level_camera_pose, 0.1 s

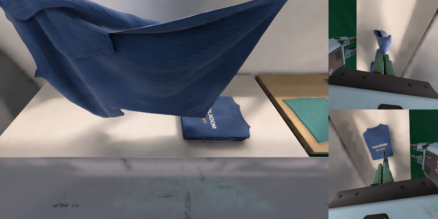R 276 37 362, 0 100 1, -1 1 -100, 2. L -331 54 361, 1 100 -1, 0 1 100, 4. Base. Head 0 52. Camera 1431, 0 79 62, 100 0 0
R569509340500600501499501400002 L417513340501600499500501600004 B500500500 E500500

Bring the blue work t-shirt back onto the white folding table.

R569509340500600501499501400000 B491532500
